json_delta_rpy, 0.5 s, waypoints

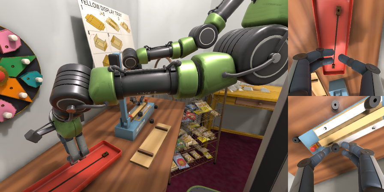R 565 -45 86, 2 6 -100, 37 93 6, 27, tips 0 -23 145, 12 22 147, -12 21 147. L 589 390 78, 7 -2 -100, 93 -35 7, 9, tips 0 14 129, 12 -13 131, -12 -13 131. Base. Camera 296 620 382, 31 -88 -35, -94 -34 2

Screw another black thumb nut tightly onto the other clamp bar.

{"right": {"position": {"x": -0.2, "y": -1.9, "z": -0.5}, "rotation": {"roll": -0.4, "pitch": 0.3, "yaw": 39.2}, "thumb": {"thumb_x": 0.0, "thumb_y": -0.3, "thumb_z": 0.1}, "index": {"index_x": 0.0, "index_y": 0.7, "index_z": 0.0}, "middle": {"middle_x": 0.0, "middle_y": 0.5, "middle_z": -0.3}}, "left": {"position": {"x": 0.2, "y": -0.6, "z": 0.1}, "rotation": {"roll": 0.1, "pitch": 0.0, "yaw": -0.5}, "thumb": {"thumb_x": 0.0, "thumb_y": 0.7, "thumb_z": -0.3}, "index": {"index_x": 0.0, "index_y": 0.5, "index_z": -0.6}, "middle": {"middle_x": 0.0, "middle_y": 0.5, "middle_z": -0.6}}, "base": {"forward": -0.1, "left": -0.4, "turn_left": 0.0}}
